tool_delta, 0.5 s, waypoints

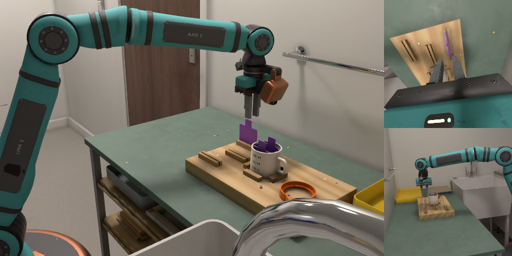R 184 404 1132, 0 100 0, 80 0 60, 22. Base. Camera 574, 0 37 93, 100 1 0

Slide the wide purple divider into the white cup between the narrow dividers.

R518507506500501500500 B500500500
